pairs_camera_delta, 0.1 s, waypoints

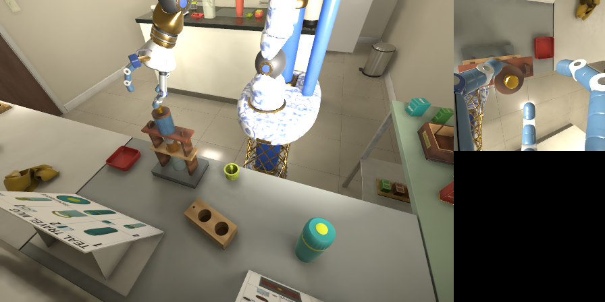R -224 -168 586, -45 65 61, -56 -74 38, 76, tips 0 -47 147, 40 23 147, -40 23 147. Base. Camera 679, -5 -68 -73

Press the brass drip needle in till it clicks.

position x=-18 y=-5 z=-4 rotation rx=-1.7 ry=+6.2 rz=-7.0 grip=+6 thumb thumb_x=+0 thumb_y=-3 thumb_z=-1 index index_x=+3 index_y=+2 index_z=+0 middle middle_x=-3 middle_y=+1 middle_z=+0 | base forward=+0 left=+0 turn_left=+0.0
